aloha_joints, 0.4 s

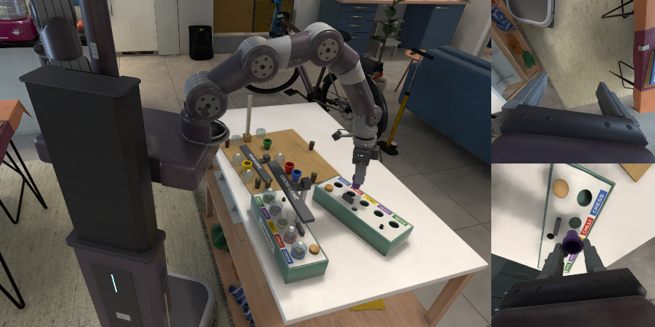R joints 66 54 10 80 -11 28 45, 244 -659 153, -3 -16 -99, 98 -21 0, 38. L joints 45 27 5 107 0 41 -45, 337 462 295, 0 0 -100, 0 100 0, 94. Torso joints 834. Base. Camera -691 -436 803, 80 14 -58, 22 -97 6
[0.781, 0.466, 0.095, 1.862, 0.001, 0.721, -0.782, 1.00, 1.157, 0.941, 0.180, 1.395, -0.196, 0.496, 0.793, 0.41, 0.834, 0.000, 0.000, 0.000]

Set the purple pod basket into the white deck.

[0.781, 0.467, 0.095, 1.861, -0.001, 0.721, -0.780, 1.00, 1.314, 1.154, 0.079, 1.114, -0.132, 0.640, 0.560, 0.38, 0.834, 0.000, 0.000, 0.000]
